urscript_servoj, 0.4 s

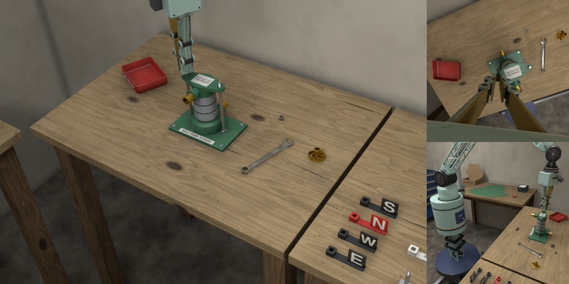R joints -4 39 91 0 50 -147, 860 61 192, 0 0 -100, -48 -88 0, 12. Torso joints 145. Camera -50 -753 997, 58 48 -66, 58 -81 -8
servoj([-0.0742, 0.6813, 1.5898, -0.0006, 0.8724, -2.5664])
rq_move(238)
set_torso([0.145])

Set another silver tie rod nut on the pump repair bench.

servoj([-0.0743, 0.6795, 1.5882, -0.0008, 0.8757, -2.6709])
rq_move(255)
